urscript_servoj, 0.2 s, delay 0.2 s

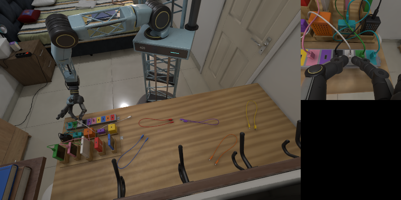R joints 43 80 -21 90 -77 -66 104, 581 -474 77, 70 28 -66, 42 -91 6, 5, tips 0 -17 175, 30 126 155, 0 11 177, -30 126 155. Torso joints 726. Camera 904 252 1016, -54 -21 -81, -31 95 -4
servoj([0.7469, 1.3912, -0.3680, 1.5793, -1.3418, -1.1449, 1.8221])
rq_move(247)
set_thumb([0.000, -0.017, 0.175])
set_index([0.030, 0.126, 0.155])
set_middle([0.000, 0.011, 0.177])
set_ring([-0.030, 0.126, 0.155])
set_torso([0.726])

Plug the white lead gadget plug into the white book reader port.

servoj([0.7478, 1.3071, -0.3943, 1.6537, -1.3821, -1.1695, 1.8333])
rq_move(241)
set_thumb([0.000, -0.017, 0.176])
set_index([0.030, 0.125, 0.156])
set_middle([0.000, 0.014, 0.178])
set_ring([-0.030, 0.125, 0.156])
